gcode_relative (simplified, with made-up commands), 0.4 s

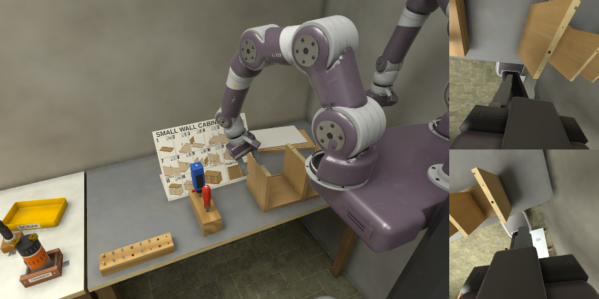R 377 -261 1127, -1 -1 -100, -20 -98 1, 0. L 402 226 1042, -11 -36 -93, 12 -93 35, 48. Base. Camera -296 591 1659, 77 -29 -57, -36 -93 -2

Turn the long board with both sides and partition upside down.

T1 G91 G1 X2.5 Y-8.9 Z-3.0 A0.4 B0.1 C0.0 S0.1
T2 G91 G1 X2.4 Y-8.2 Z0.8 A0.4 B0.1 C0.0 S48.1
M100 (base) 1.0 -3.2 0.0
